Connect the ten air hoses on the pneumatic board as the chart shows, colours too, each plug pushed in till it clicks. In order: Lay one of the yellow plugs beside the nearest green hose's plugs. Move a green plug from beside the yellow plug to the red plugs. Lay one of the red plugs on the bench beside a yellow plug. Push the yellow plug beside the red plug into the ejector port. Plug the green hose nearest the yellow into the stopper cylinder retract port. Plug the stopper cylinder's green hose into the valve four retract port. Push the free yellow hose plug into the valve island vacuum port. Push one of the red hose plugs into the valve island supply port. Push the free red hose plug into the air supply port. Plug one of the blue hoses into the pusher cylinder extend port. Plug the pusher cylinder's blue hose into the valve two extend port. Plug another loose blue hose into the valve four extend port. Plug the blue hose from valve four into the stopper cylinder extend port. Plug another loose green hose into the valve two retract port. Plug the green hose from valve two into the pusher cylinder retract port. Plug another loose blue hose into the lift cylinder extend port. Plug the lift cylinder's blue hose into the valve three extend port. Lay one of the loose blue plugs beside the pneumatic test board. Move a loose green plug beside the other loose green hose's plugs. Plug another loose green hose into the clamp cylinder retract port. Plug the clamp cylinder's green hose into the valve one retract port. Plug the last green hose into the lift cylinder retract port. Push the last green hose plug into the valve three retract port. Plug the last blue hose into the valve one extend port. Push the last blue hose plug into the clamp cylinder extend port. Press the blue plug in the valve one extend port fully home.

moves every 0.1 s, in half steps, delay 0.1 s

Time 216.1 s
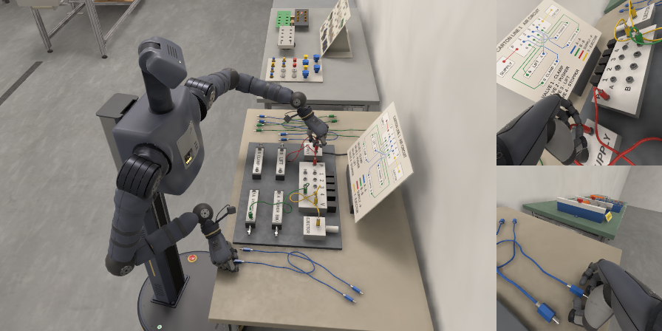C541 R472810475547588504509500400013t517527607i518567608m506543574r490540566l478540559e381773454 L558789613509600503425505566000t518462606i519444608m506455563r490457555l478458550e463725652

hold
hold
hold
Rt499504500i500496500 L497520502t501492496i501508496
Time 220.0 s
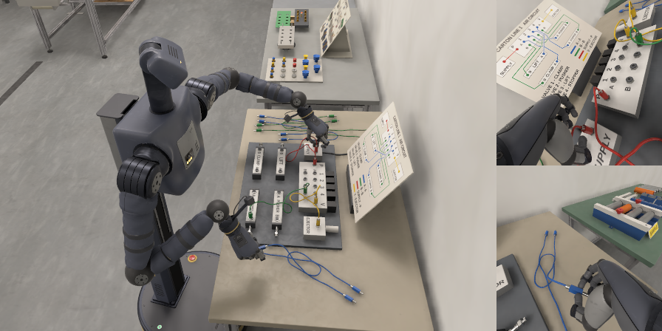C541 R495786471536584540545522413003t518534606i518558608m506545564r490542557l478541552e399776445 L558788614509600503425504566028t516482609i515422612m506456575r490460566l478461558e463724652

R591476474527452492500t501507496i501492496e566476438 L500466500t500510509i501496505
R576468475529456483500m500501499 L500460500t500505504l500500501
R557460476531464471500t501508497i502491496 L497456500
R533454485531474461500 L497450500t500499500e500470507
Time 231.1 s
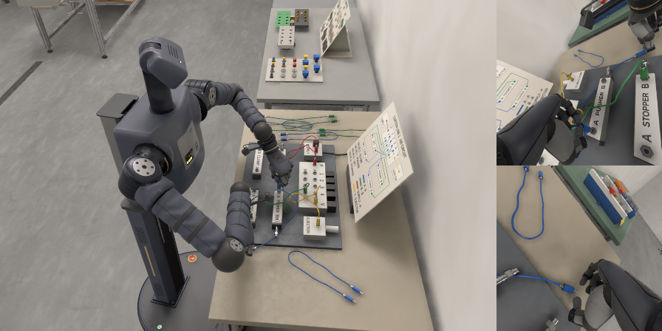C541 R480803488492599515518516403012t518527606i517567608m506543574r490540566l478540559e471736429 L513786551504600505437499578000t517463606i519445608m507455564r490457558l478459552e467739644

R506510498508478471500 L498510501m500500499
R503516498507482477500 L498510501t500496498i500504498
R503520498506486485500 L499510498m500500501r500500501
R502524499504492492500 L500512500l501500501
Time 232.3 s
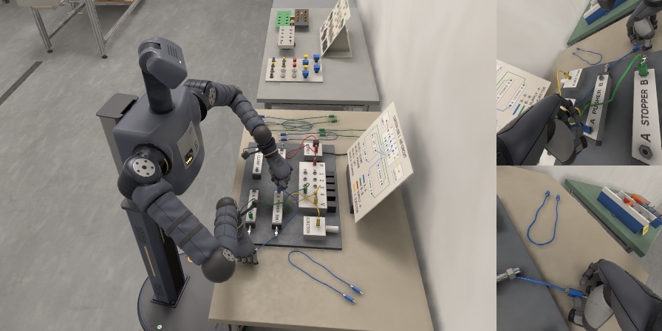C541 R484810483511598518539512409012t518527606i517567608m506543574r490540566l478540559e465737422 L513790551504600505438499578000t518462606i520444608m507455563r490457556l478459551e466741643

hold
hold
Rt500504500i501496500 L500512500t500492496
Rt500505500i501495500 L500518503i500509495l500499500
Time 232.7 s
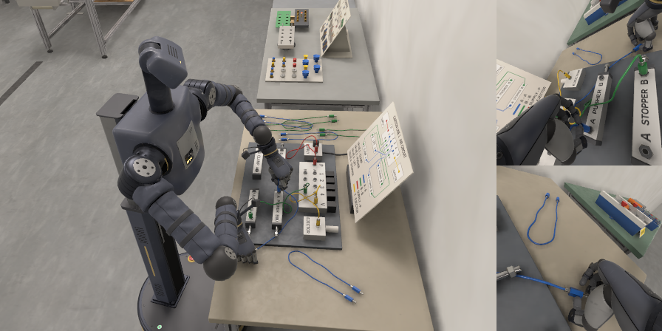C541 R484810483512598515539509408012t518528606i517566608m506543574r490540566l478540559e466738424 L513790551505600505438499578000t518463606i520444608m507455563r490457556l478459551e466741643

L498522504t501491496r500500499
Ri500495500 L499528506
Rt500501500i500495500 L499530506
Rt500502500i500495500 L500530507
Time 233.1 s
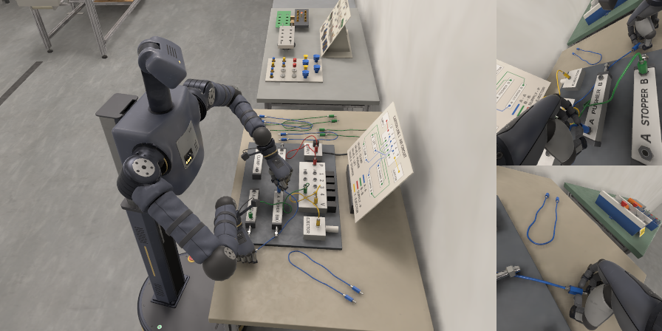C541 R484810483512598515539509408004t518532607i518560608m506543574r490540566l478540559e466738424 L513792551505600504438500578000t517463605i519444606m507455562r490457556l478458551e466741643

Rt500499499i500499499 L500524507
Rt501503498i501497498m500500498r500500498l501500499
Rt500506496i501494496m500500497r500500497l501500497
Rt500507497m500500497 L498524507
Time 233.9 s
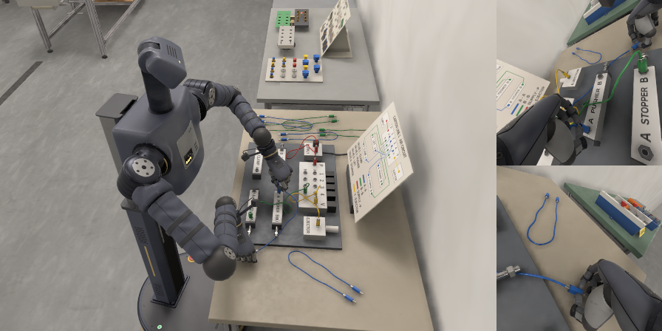C541 R484810483512598515539509408002t518533606i518558608m506543569r491540561l479540555e466738424 L513792551505600504438500578000t517463605i519444606m507455562r490457556l478458551e465741643

R503474500t501509496i502492496m500500497l500500498 L500514503
R503466500m500500497r499501497l500501498 L500504503
R503464500 L500498503
R500466500t500509496i501491495m500501498l500501498e509484498 L500492503
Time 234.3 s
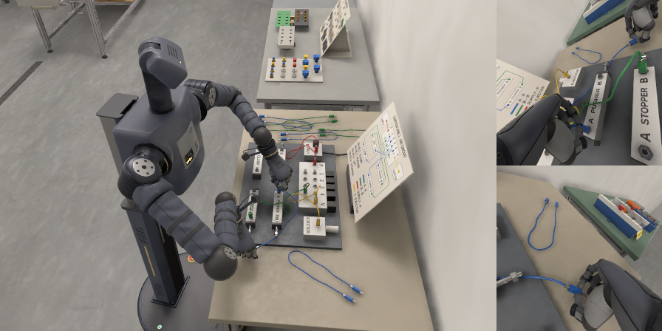C541 R484804483512598515539509408001t519534606i519558608m506543565r490540558l479540553e466736423 L513792551504600504438499578000t517463606i519445607m507455563r490457556l478458551e466741643

R498478501
R500490500499500498500m500501498r500501499l500501499 L500496500t501494497i502507496
Lt501493497i502508496
Lt501492496i502508495
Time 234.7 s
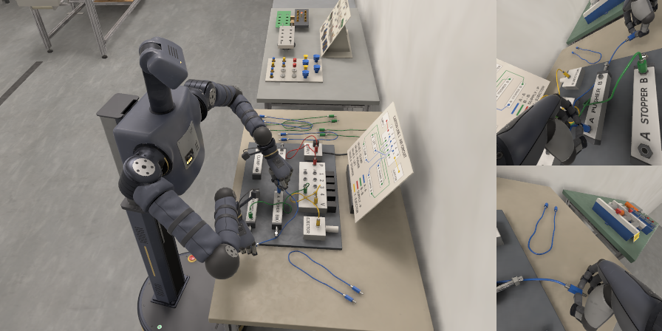C541 R484800483512598515539509408002t518534606i518557608m506544563r490541557l478541551e467734423 L513791552504600505437499578000t518462606i519444609m507455563r490457556l478458551e466741643

R498500501r500502499 Li501509494
Li501509495
Lt501491495
L500498500i502509494
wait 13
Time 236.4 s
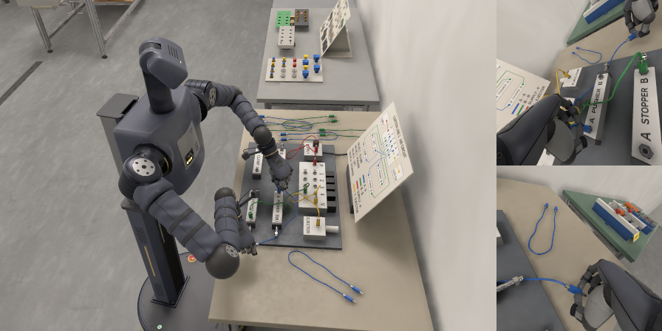C541 R484800483512598515539509408002t518534606i518557608m506545563r490543556l478542551e467734423 L513791552504600505437499578000t518462606i519444609m507455563r490457556l478458551e466741643

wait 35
R518496487
R536490475502500496500 Lt500493496i501508495m500500501r500501501l501501501
R557480462504496489500e490458460 L500494500t500502499i500498498m500501505r500501502l501502503
R565470456508490481500t499508496e480448447 L500490500t499504500i499497499m500502508r500502505l500501505
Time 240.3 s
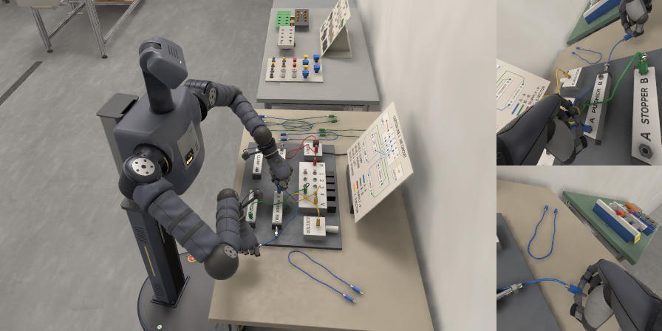C541 R488799481514598515539509408002t518534606i518557608m506545563r490543556l478542551e467732420 L513791552504600505438499578000t518462606i519444609m507455563r490457556l478458551e466741643

R545458466516486468500e453468438 L500484500t499511501i498488500m500500507r500502508l501502507
R513452485520482457500e420506435 L499482498t498518501i497480501m500500507
R485450504525480453500e396534439 L499478498t497520506i497476509m500500502r500500504
R470454513528478454500e382542447 L497474500t498518513i498481515m500500503r500500502l500500501
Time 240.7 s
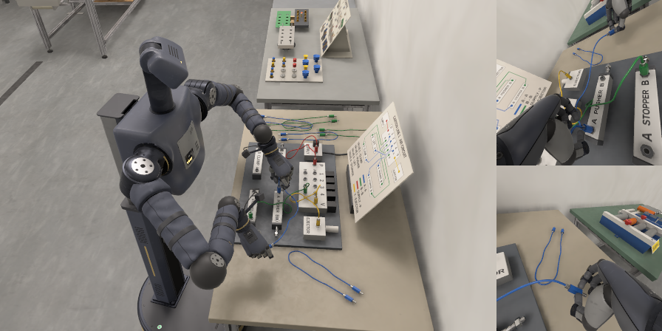C541 R498790475532591527550508414002t518534606i518558608m506545563r490543556l478542551e457726408 L513788551504600505437499578014t517473607i517432608m507456572r490460564l479461558e467740643

R465454517529480455500e373538456 L498468501t499515515
R468454517532480456500e377522463 L501464502i500494506
R474454515533480457500e385504467 L500460500i500498502
R480456513535482461500e393496476 L500456500t500501501
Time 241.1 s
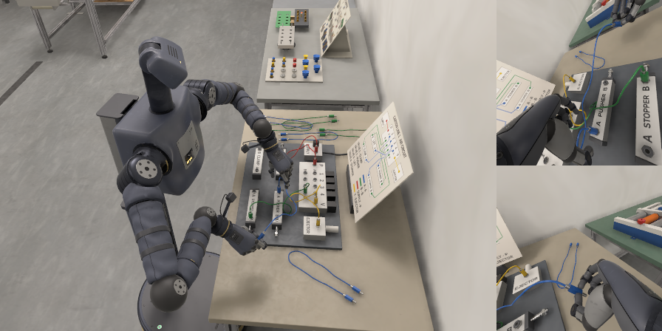C541 R493779479552569551565507424002t518534606i518558608m506545563r490543556l478542551e432733398 L513781551504600505437499578045t515494623i515412623m507456575r490460566l479461559e469738644

R490462507533486467500e415492484 L500452500t500501500
R501468502526488475500e440492490 L501450492498500501500
R516472495521488481500e452494494 L508450451492500506500
R533472487518486484500e449500499 L518450408484500509500
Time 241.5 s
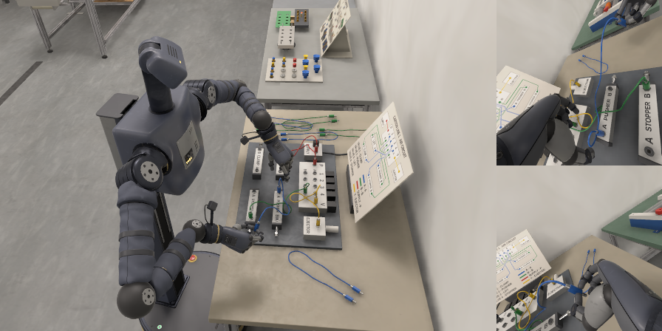C541 R491770481559541569574506433002t518534606i518558608m506545563r490543556l478542551e414732394 L513771551504600504438499578047t515496623i515411624m507456575r490460566l479461559e472735644

R561472468512478489500e462490496 L520462384481500512500
R585472453505470494500e488478491 L519474380480500513500t500498498i500503495
R588474451499470498500e511480492 L516480382478500511500t501493492i501512483
R580476457496472501500e527482492 L516478385477500510500t501489484
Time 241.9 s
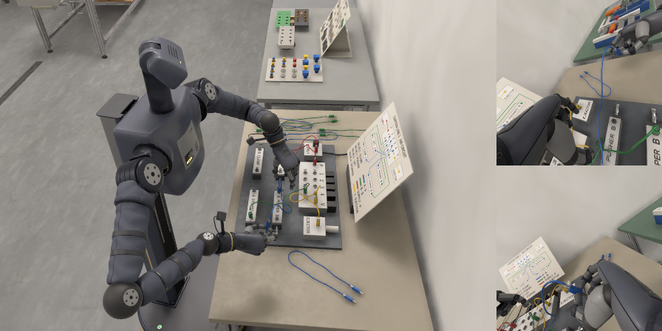C541 R503764476549530581585504447002t518534606i518558608m506545563r490543556l478542551e407729393 L516763528496600491437504578046t515495623i515412623m507456575r490460566l479461559e487750622

R561480468494478499500e534480492 L512474388476500508500t501489486i501509490
R543486477494486499500e530480493 L511470389476500508500t500490491i501509498
R520494487e518488497 L508468388475498507500t500491497i501510500
R506498495 L505468391476498505500t501490499i501505500
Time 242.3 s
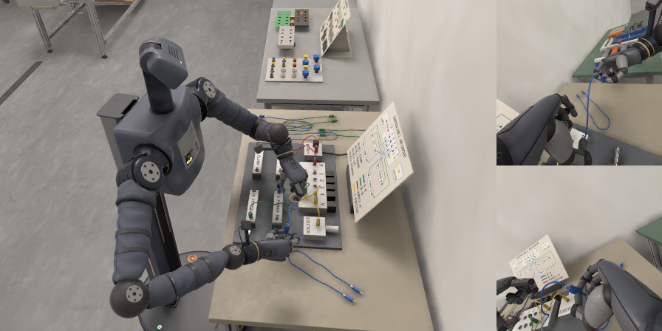C541 R516760469535534587592503462002t517534606i518558608m506545563r490543556l478542551e413725391 L519757502488596475437512577025t516482607i516427608m507456575r490460566l479461559e494757600

Ri502490494 L501468402478498504500t501496500i500501500
L500472414480498503500t500501499i500502499m500500499r500500499l500500499
L499480436484500502500t500504500i500502500r499500500l501500500
L499486456488500501500t500498500r500500501l500500501
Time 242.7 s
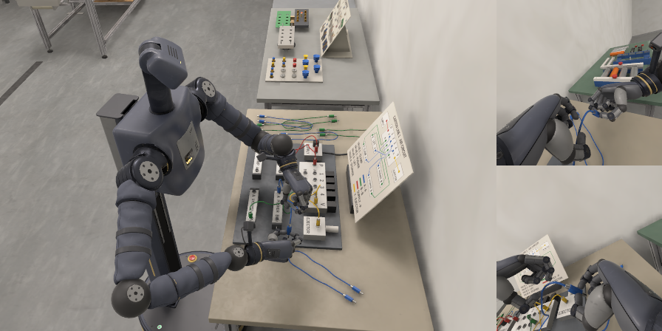C541 R517760468535534587592503462002t517534606i518558608m506545563r490543556l478542551e414725391 L520750480485590460436522573015t517475606i517433608m507456575r490460566l479461559e497759581

L499492478r500500501l500500501
L501498494t500496500m500500501
Lt500499499i500503499m499500500r500500499l500500499
Lt500499500i500501500r499500500
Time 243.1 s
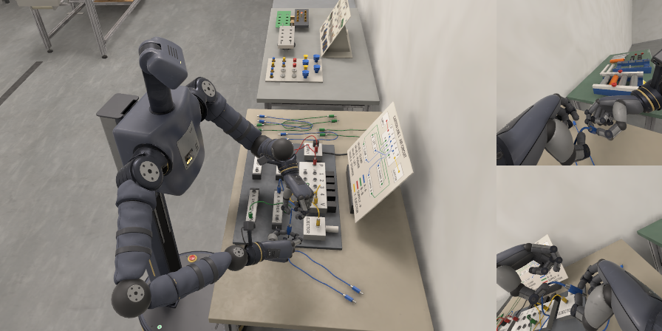C541 R517760468535534587592503462002t517534606i518558608m506545563r490543556l478542551e414725391 L520748473484588456435525572013t517473606i517434608m507456574r490460566l479461560e497759576

Lt500498499i500503499m500500499r500500499
Lt501499500i500499500m500500501r500500501
Lm500500501l501500500
hold
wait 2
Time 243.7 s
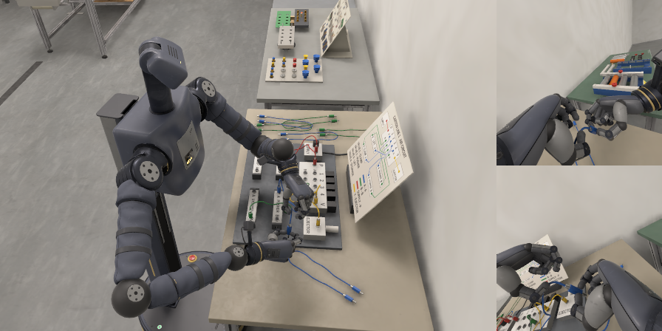C541 R517760468535534587592503462002t517534606i518558608m506545563r490543556l478542551e414725391 L520748473484588455435525572011t518472606i518435607m506456574r490460567l479461559e497759576

hold
Rt501507497 L496506495
L492514489497498500500
L488522484496498498500
L488526484t499496500i500504500e490508503
L492524486499500498500t500498500i500502500m500500499r500500499e496502505
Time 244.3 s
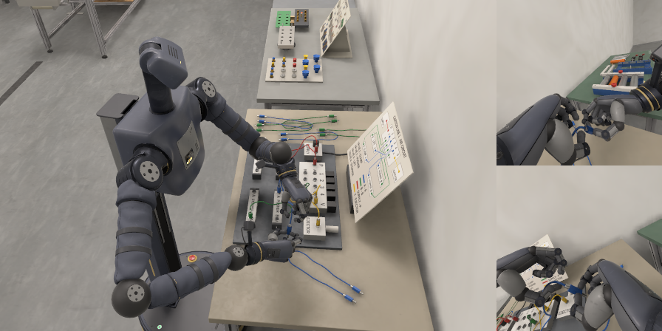C541 R517760468535534587592503462002t518534607i518557608m506545563r490543556l478542551e414725391 L518751471485588454435526571011t518472606i518434607m506456574r490460567l479461559e494761576

L497518492t500498500i500502500m500501500
L498510497i500501500m500500499
L499502498t500497499i501504499m500500498r500500498l500500498
Lt500501500i500501500m500500501r500500501l500500501
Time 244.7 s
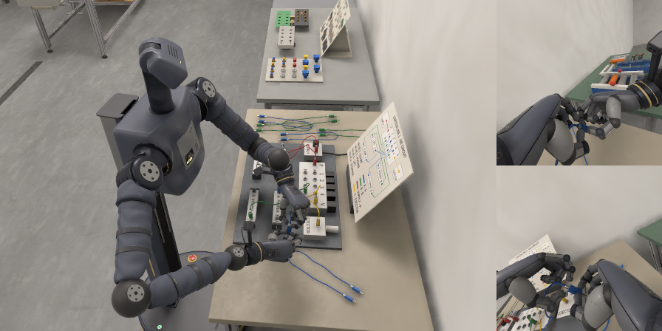C541 R517760468535534587592503462002t518534607i518557608m506545563r490543556l478542551e414725391 L517755469486587454435527571007t518469606i518437608m506457574r490460566l479461559e493762577

Lt500498499i500503499m501500500r500500499l500500499
Lt500499501i500500501m500500502r500500501l500500501
Lt500498500i500502500m500499500r500500499
L500500500t500498501i500502501m499500501r500500501
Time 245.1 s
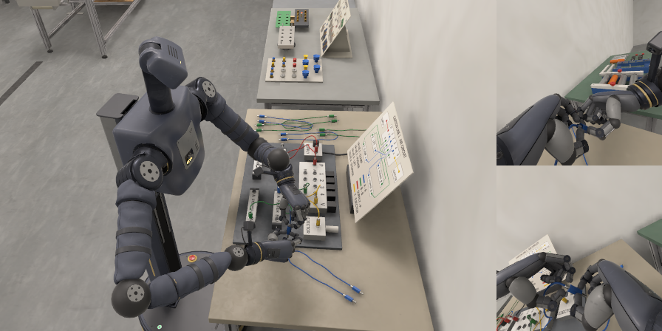C541 R517760468535534587592503462002t518534607i518557608m506545563r490543556l478542551e414725391 L517755469486587454435527571004t518467606i518439608m506457574r490460565l479461559e493762576

Lt500499499i500502499
Lt500496498i501504498m500500498r500499498l500500498
L500502500t500501500i500501500m500500501r500499500l501500500
L499506498t500498499i500503499m500500499r500500499l500500499
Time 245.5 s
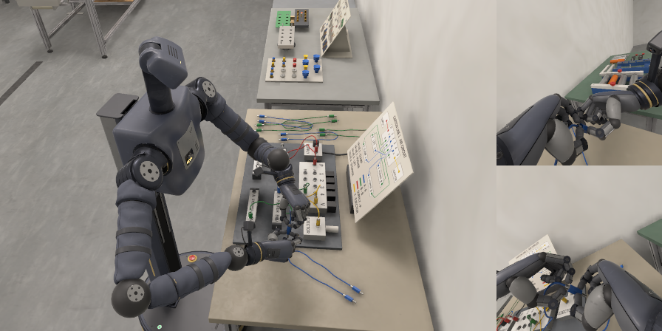C541 R517760468535534587592503462002t518534607i518557608m506545563r490543556l478542551e414725391 L517755469486587454435527571001t518465605i518442607m506457573r490460565l479461559e493762576

L499506496t500497499i500504499m500500497r500500497l500500498
Lt501494498i501506498r500500497l501500497
Lm500500497r500500497l501499497
Lt501494498i501505498m500500497r500500497l501499498
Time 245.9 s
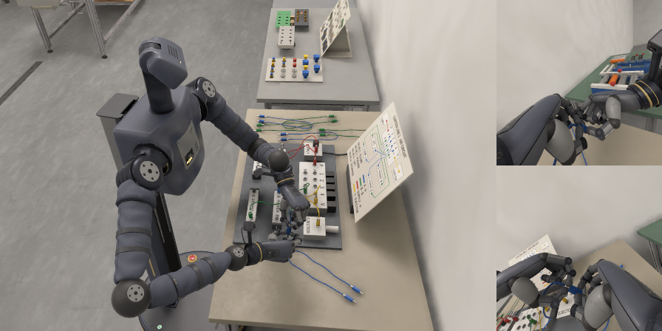C541 R517760468535534587592503462002t518534607i518557608m506545563r490543556l478542551e414725391 L517756468486587453435527571000t518464605i519444606m506457570r490459562l479461556e493762576

L498502501m500500497l500500498
Lm500500497r500500497l500500498
Lm500500497l500500498
Rt500504498i501495497 Lm500500497r500499497l500499498
Rt501500500i500499500
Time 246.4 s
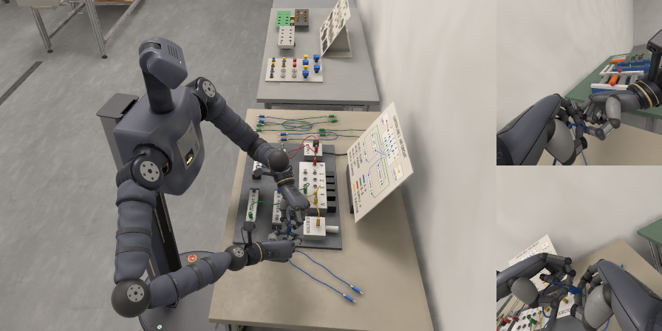C541 R517760468535534587592503462002t518534607i518557608m506545563r490543556l478542551e414725391 L517755469486587453435527571000t518463605i519444607m506456566r490460559l479460553e493762576

Rt500498500i500502500 Lm500499498l500499499
Rt500497500i499503500 Li501506498r499499499l500499499
Rt500495501i499504500
Rt500494501i499507500m500499503r500499502l500499501
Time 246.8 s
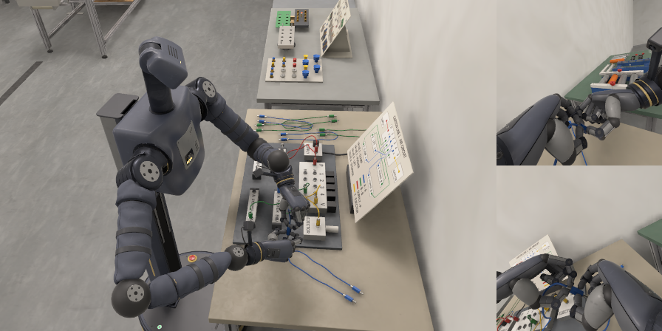C541 R517760468535534587592503462005t518532607i518559608m506545563r490543556l478542551e414725391 L517756469486587454435527571000t518463605i519444607m506456564r490458557l478459551e493762576

Rt500498500m500499506r500496503l500500503
Rt500500499m500500507r500499505l500499503
Rm500500506r500499503l501498506
Rm500500505r500501505
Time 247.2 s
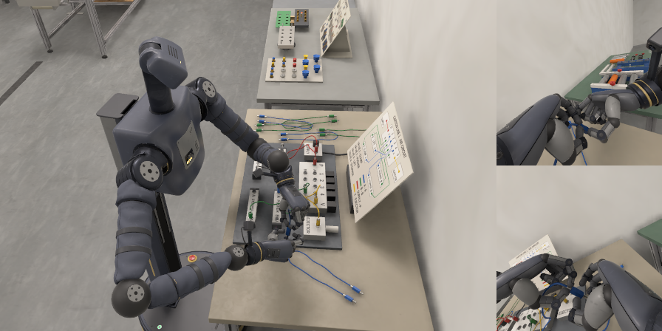C541 R517760468535534587592503462012t518528607i517565608m506544568r490540559l478541553e414725391 L517756468486587454435527571000t518463605i519445607m506455564r490458556l478458551e493762576

R497496492t499499500i500501500m500500504l500500503
R491492482r500501503l500500502
R483484461500498500500r500500502
R476476438498498501500
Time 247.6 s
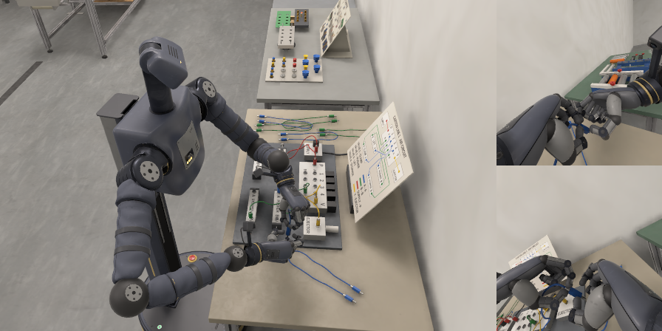C541 R516759467535534587592503462012t517527607i517566608m506544573r490541564l478540558e412724391 L517756469486587454435527571000t518463605i519445607m506455564r490458556l478458551e493762576

R480478440494498502500r500499501 L502498509
R493490468491496504500r500499501 L508498524503500500500
R504498489486494505500 L515500539504500499500
R512502496485494507500 L522502556506500498500
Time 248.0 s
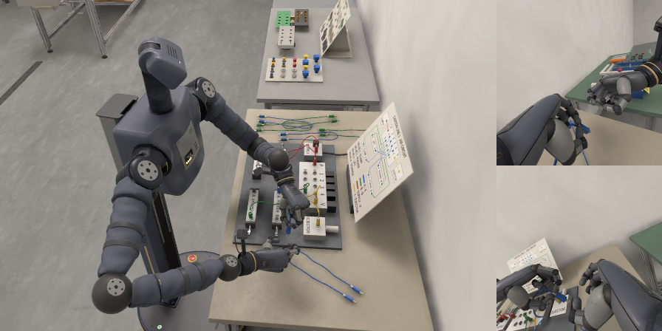C541 R512755456533538587593503464013t517527607i517567608m506544574r490541566l478539559e407713388 L517756471486588454435527571000t518463606i519445607m506455563r490458556l478458551e493762578

R510506497485494507500 L526502573507500500500
R510506500482494506500 L527502582509500498500
R513506500478492507500e547444499 L528502587510500497500
R517508502474490509500 L531504590510500497500
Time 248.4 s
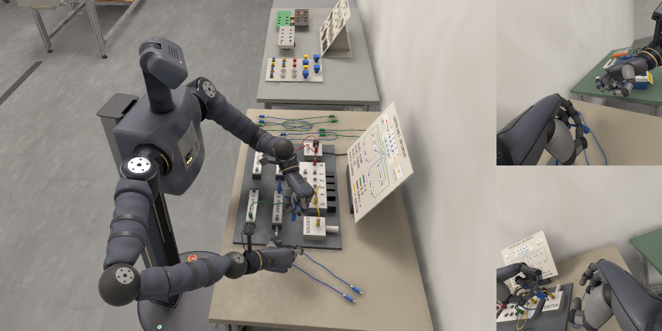C541 R514757455528548583594503467013t517527607i517567608m506544574r490540566l478539559e414703387 L522756483487590458435524572000t518463606i519445607m506455563r490458556l478458551e495759590

R520512503471488512500 L534504597512500499500
R522514503466486511500 L539504611513500498500
R522514503466486508500 L542504621513500498500
R520510503470488507500 L542504624513500498500
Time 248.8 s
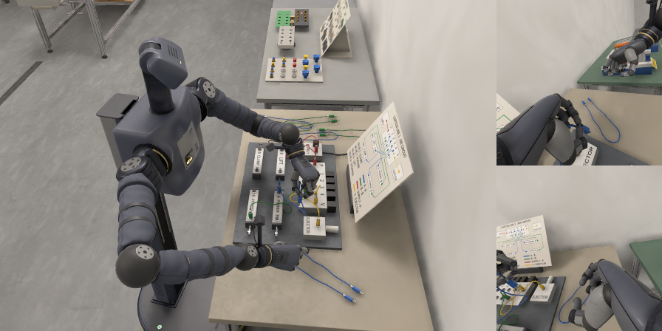C541 R518760455516567572597504475013t517527607i517567608m506544574r490540566l478539559e429687390 L530757507489594467436519574000t518463606i519445607m506455563r490458556l478458551e494753608

R518510501475490507500e551458527 L540504623515502496500
R520512500475488507500e543476523 L542504621515502496500
R523516500472484506500e548478526 L541504620515500496500
R529520498466478505500e557476535 L542504621512500496500
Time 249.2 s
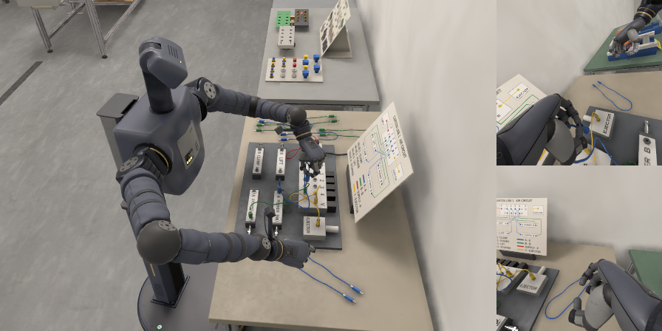C541 R521763454508580560598504482013t517527607i517567608m506544574r490540566l478539559e440677395 L538758532491597475437514576000t518463606i519445608m506455563r490458556l478458551e488743628

R534526499462472503500e559480538 L542518619512502496500
R538528497463468501500e560490540 L538546609512502496500
R543530490463466498500e553506533 L530570585510502497500
R548534484464464495500e541534517 L518588554509500498500
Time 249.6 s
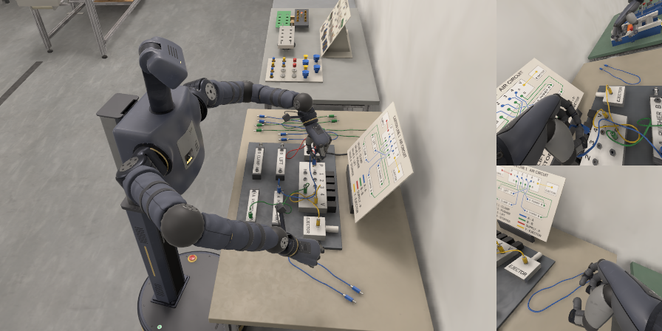C541 R528768453496592538600505498013t517527607i517567608m506544574r490540566l478539559e453672404 L547761558495599484437509578000t518463606i519445608m506455563r490458556l478458551e480733641

R554536479467462490500e531560504 L509590528
R561536474472462486500e520572497 L503572510
R564536472477464483500e515580496 L500544503
R563534470480468480500e512580499 L500518500
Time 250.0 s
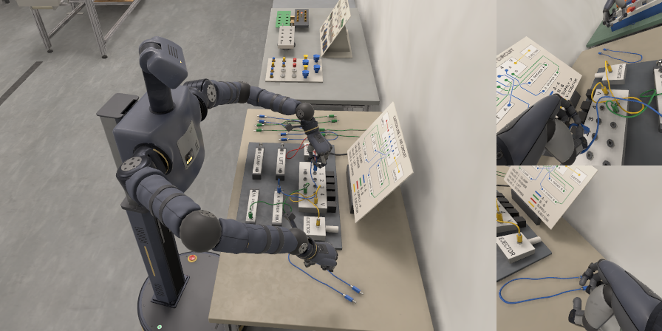C541 R539776449494599512597503525013t517527607i517567608m506544574r490540566l478539559e461684406 L551779569495599489438506578000t518463606i519445608m506455563r490458556l478458551e476736641

R561530468484470479500e510578503 Le500500500
R560528470490472480500e512578509
R558532471493476480500e511582514
R555540473493478480500
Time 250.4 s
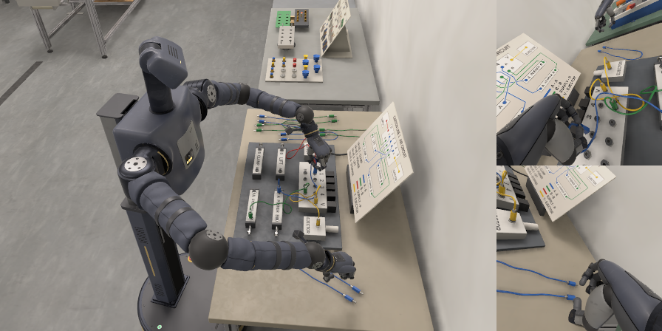C541 R554783441508600499587494549013t517527607i517567608m506544574r490540566l478539559e463701407 L551783569496599489438506578000t518463606i519445608m506455563r490458556l478458551e476737641

R549546475494480482500
R541554479496484485500
R529558485496488488500
R516554491
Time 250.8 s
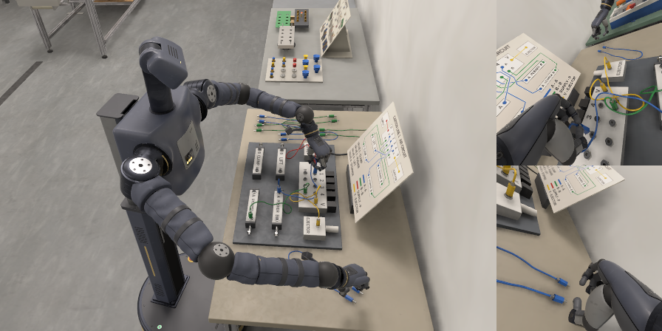C541 R566793436520598497578486561013t517527607i517567608m506544574r490540566l478539559e466720413 L551783569496599489438506578000t518463606i519445608m506455563r490458556l478458551e476737641

R506538495499498496500
R502516499
hold
hold
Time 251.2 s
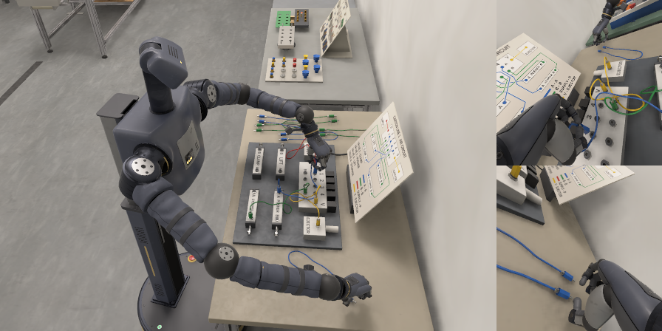C541 R568802435523597497575484564013t517527607i517567608m506544574r490540566l478539559e468729419 L551783569495599489438506578000t518463606i519445608m506455563r490458556l478458551e476737641

hold
hold
R500500500
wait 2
R491518504 L499514498507500490500
R483534508498498501500 L498524497512498483500
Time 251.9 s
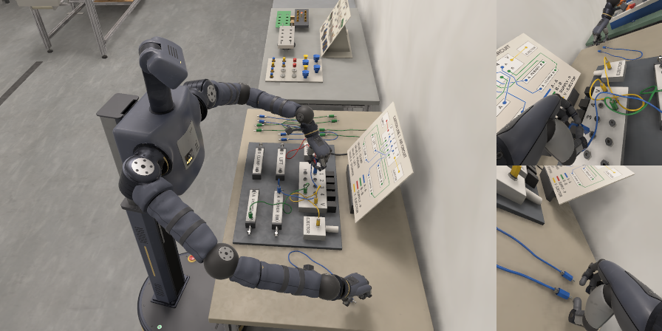C541 R568802435523597497575484564013t517527607i517567608m506544574r490540566l478539559e467728419 L551783569496599489438506578000t518463606i519445608m506455563r490458556l478458551e476737641

R485536507 L496522498509498488500
R494528502500500500500 L499516498
R496518498 L500512500
R494508495 L500510500
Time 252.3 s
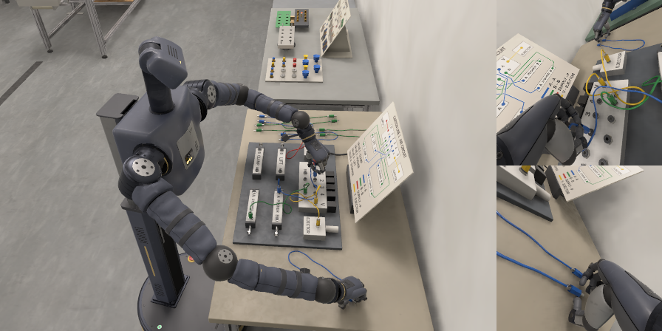C541 R566808436523597497575485564013t517527607i517567608m506544574r490540566l478539559e466732421 L551788569504600495437506578000t518463606i519445608m506455563r490458556l478458551e474738641

R495502496495500506500 L500510500
R497504500490500510500 L499510498
R501502502493500508500 L498514501
R503502500 L500516503
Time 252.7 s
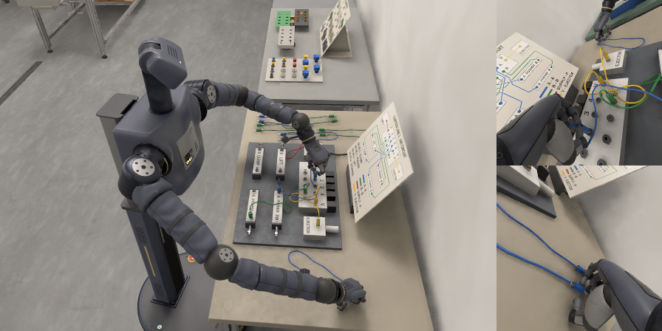C541 R564810435519598493576490565013t517527607i517567608m506544574r490540566l478539559e467731421 L551789568504600495437507578000t518463605i519445607m506455563r490458556l478458551e474739641

L498514501
hold
hold
Rt501500500
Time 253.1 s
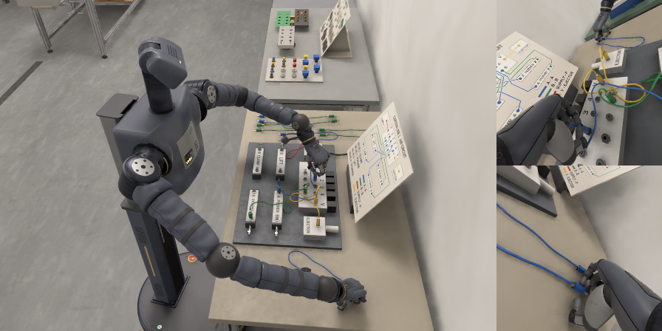C541 R564810435518598492576491565013t517527607i517567608m506544574r490540566l478539559e468731422 L551790569504600495437507578000t518463605i519445607m506455563r490458556l478458551e474739641

hold
hold
Rt500505500i500494500 L498516501t500492497i501507497r500499499
Ri501494500 L498522501i501507496
Ri501494500 L497528502
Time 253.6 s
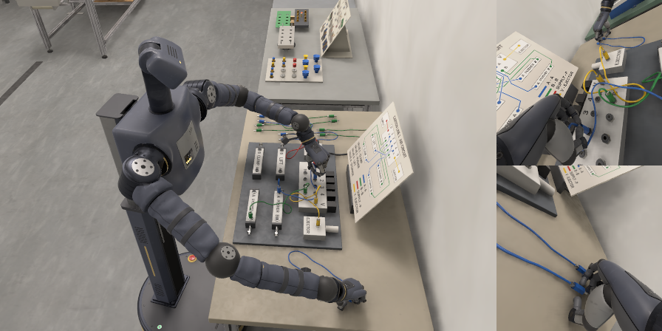C541 R564810435518598492576491565009t517529607i517564608m506544574r490540566l478539559e468731422 L551791568505600494437507578000t518463605i519445607m506455563r490458556l478458551e474739640

Rt500502500i501494500 L498532504
Ri500494500 L498536504
Ri500499499 L500532503
Rt501501498i501497497
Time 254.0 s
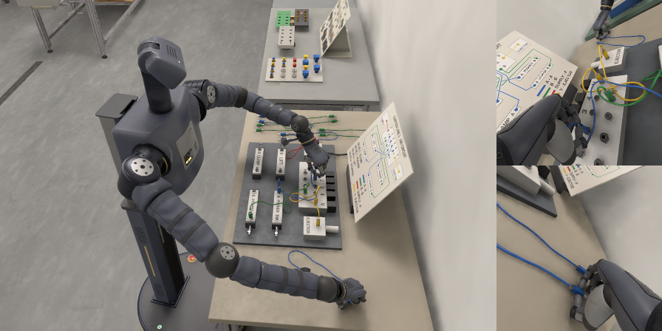C541 R564810435518598492576491565004t517532607i518558609m506544574r490540566l478539559e468731422 L551792569505600494437508577000t518463604i519444606m506455563r490457556l478458551e473740640

Rt501503498i501496497m500500497r500500497l501500498
Rt500502498i500497498 L498532504
Rt500504498i501495498m500500497r500500497l501500497 L496530505
Rt500504498i501494498m500500497r500500497 L495530504
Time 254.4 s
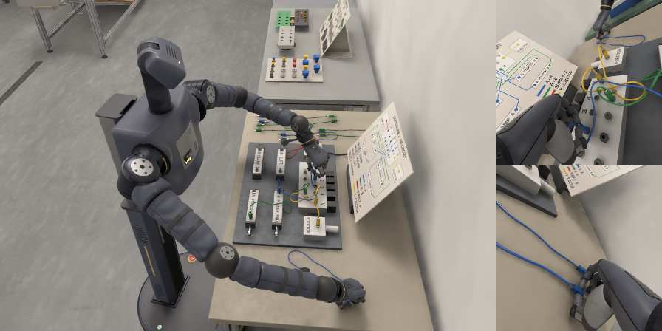C541 R564810435518598492576491565003t518533606i518558608m506544571r490540563l479539557e468731422 L551792569505600494437508577000t518463604i519444606m506455563r490457556l478458551e473740640

Rt500505498i501493497m500500497l500500498 L497530502
R503496500i501492496m500500497r500500497l500500498e502486493
R503486500e500480487 L498530501
R504474499t500506497i502491496m500500497r500501498l500501498 L498522501
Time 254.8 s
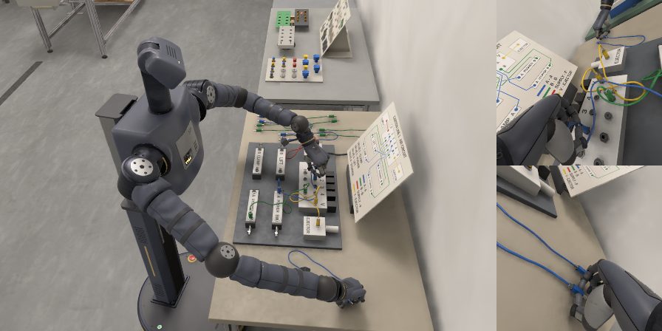C541 R564809435518598492576491565002t518534606i518557608m507544568r490540560l479539555e468730421 L551792569505600494437508577000t518463604i519444606m506455563r490457556l478458551e473740640

R504468502 L498512501
R504466502t500508496i502490495m500500497r499501498l500501498 L500504500
R503468500 L500498500
R500478500
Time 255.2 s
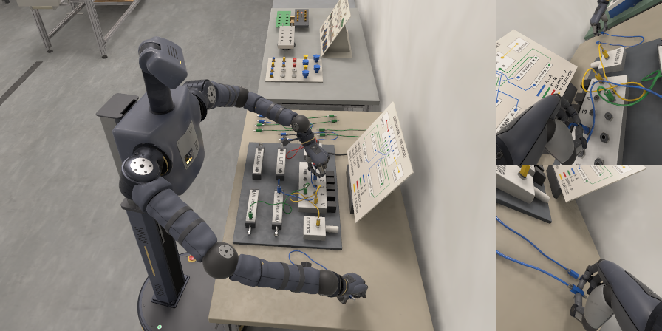C541 R565802435518598492576491565002t518534606i519557609m507544564r490541558l479541552e468725417 L551792569504600495437506578000t518463605i519444607m506455563r490457556l478458551e474740640

R500488500m500501499r500501499l500501499
hold
R500500500
Rr500501499
hold
